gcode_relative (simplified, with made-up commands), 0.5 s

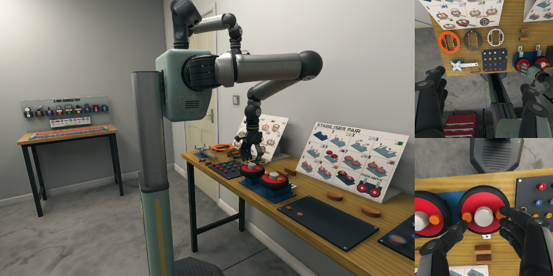R 354 -92 123, 0 -1 -100, -15 99 -1, 54, tips 0 -37 145, 23 35 146, 0 35 147, -23 35 147. L 431 225 528, 0 0 -100, 0 -100 0, 126, tips 0 76 145, 23 -74 147, 0 -74 147, -23 -74 147. Base. Camera -208 -980 495, 34 91 -24, 93 -36 -3

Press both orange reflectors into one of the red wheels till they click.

T1 G91 G1 X-0.3 Y1.1 Z-12.5 A0.0 B0.1 C1.5 S54.4
T2 G91 G1 X0.0 Y-0.3 Z0.0
